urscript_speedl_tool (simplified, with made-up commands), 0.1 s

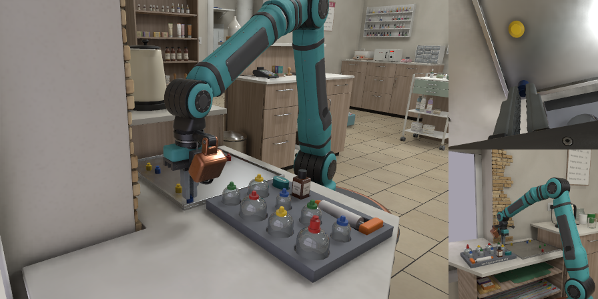R -76 341 741, 0 100 0, 81 0 59, 9. Camera 1096, 1 30 95, 100 -2 0

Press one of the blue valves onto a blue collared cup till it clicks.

speedl(in_tool([-0.086, 0.042, -0.100, 0.00, 0.00, 0.00]), a=5)
rq_move(255)
